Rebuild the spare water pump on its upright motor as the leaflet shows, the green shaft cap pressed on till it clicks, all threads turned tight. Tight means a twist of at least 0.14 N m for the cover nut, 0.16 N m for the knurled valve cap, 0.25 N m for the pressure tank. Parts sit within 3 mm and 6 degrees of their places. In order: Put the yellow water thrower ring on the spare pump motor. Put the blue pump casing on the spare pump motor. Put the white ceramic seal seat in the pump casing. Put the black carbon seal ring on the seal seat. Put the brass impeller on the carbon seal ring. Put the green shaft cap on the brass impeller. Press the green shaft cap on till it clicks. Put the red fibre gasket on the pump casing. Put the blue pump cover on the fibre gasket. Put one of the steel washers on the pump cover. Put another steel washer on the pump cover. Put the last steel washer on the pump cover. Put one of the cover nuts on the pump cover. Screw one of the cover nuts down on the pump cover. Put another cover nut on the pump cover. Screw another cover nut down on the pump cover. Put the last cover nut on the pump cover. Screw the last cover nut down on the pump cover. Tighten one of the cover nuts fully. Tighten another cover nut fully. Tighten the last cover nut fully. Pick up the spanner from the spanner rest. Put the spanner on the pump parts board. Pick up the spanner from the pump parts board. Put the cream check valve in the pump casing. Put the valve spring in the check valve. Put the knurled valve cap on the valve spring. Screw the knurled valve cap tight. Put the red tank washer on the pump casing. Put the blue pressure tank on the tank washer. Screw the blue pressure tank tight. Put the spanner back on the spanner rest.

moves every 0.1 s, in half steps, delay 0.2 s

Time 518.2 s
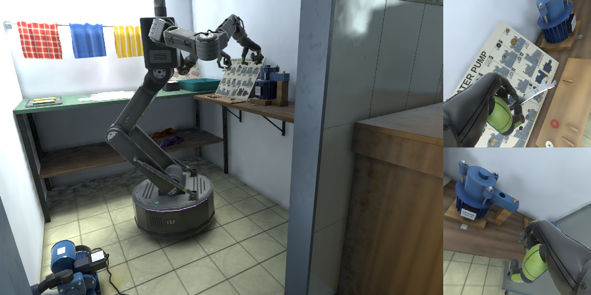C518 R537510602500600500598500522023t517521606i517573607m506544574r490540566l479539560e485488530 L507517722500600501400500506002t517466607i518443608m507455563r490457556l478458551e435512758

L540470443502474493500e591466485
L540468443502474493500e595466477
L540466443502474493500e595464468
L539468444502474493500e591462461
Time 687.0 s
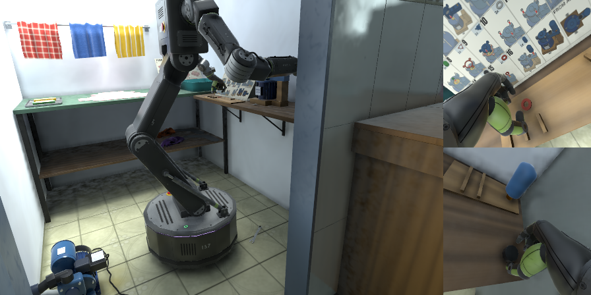C518 R602559531500600500600500509029t515516624i515577626m506544574r490540566l479539560e514507486 L494559725500600499414499450023t516479606i517427607m506456574r490459566l479461560e415460710

hold
R499500499
hold
Rt500505500i500494500
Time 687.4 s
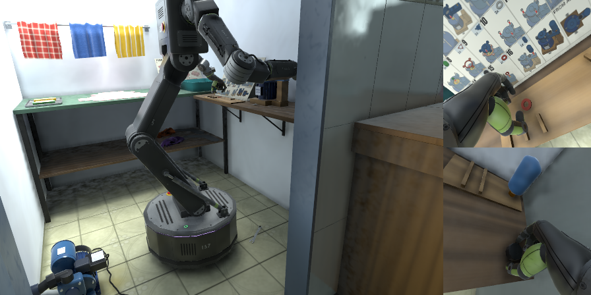C518 R601562531500600501600500509029t515516624i515577626m506544574r490540566l479539560e513507487 L494559725500600499414499450023t516479606i517427607m506456574r490459566l479461560e415460710

hold
Rt500505500i500494500
Rt500504500i500494500
Rt500504500i500494500
Rt500504500i500494500
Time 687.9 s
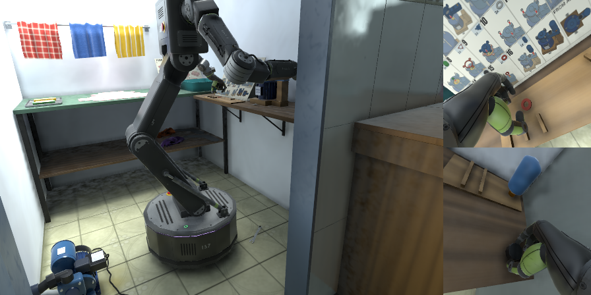C518 R601562531500600501600500509022t515521624i515572626m506544574r490540566l479539560e513507487 L494559725500600499414499450023t516479606i517427607m506456574r490459566l479461560e415460710

Rt500502499i500496499
Rt500507499i501492498m500500498r500500498l500500499
Rt501511498i502489497m500500497r500500497l500500497
Rt501513497i502489497m500500497
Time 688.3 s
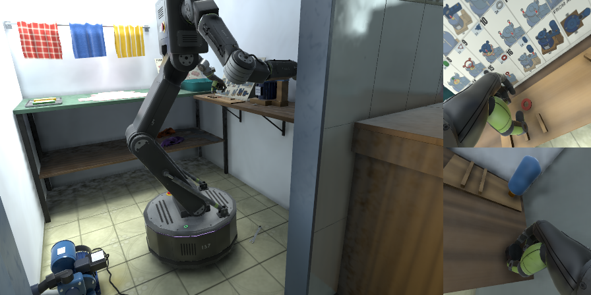C518 R601562531500600501600500509019t515522624i515568626m506544574r490540566l479539559e513507487 L494559725500600499414499450023t516479606i517427607m506456574r490459566l479461560e415460710

Rt501514497i501488497m500500497r500500497
Rt501513497m500500497r500500497l501501498
Rm500500497l501501498
Rm500500497r500500497l501501498
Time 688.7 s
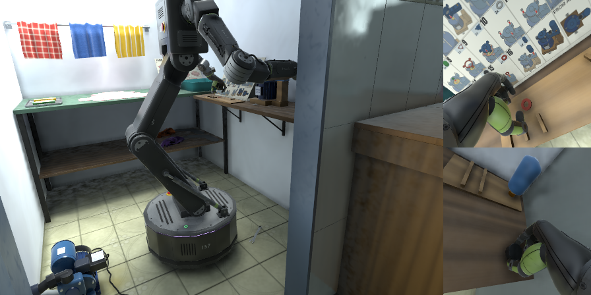C518 R601562531500600501600500509018t515523624i515568625m506544570r490540562l479540556e513507487 L494559725500600499414499450023t516479606i517427607m506456574r490459566l479461560e415460710

Rm500500497r500500497l500500498
R499492499
R499484499i502487497m500500497r500501497l500500498
R499474499
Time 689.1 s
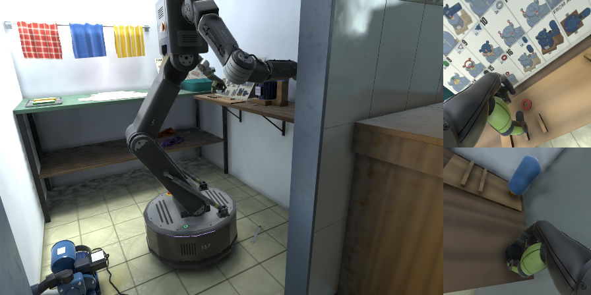C518 R601562531500600501600500509018t515523624i515568625m506544566r491540559l479540554e513507487 L494559725500600499414499450023t516479606i517427607m506456574r490459566l479461560e415460710

R499468499
R500472500m500501498r499501499l500501499
R499484499
hold
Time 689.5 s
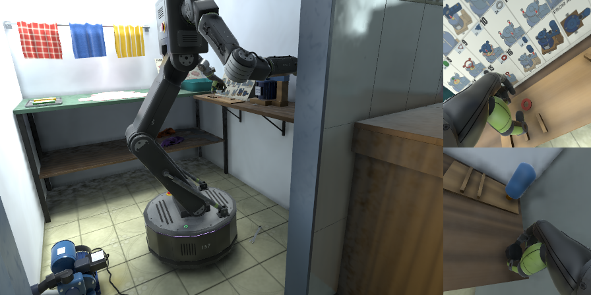C518 R601556531500600501600500509018t515523624i515568625m507544564r490541557l479541552e514506485 L494559725500600499414499450023t516479606i517427607m506456574r490459566l479461560e415460710

Rr500501499l500501499
hold
R500486500500498500500
R499466501
R495440512500490500500
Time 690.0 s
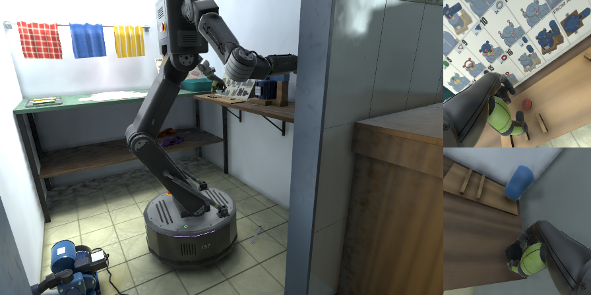C518 R601556531500600501600500509018t515523624i515568625m507545563r490542556l478542551e514505485 L494559725500600499414499450023t516479606i517427607m506456574r490459566l479461560e415460710

R488420532500476500500
R486406547500464500500
R484400554500458500500
R482400561501456501500
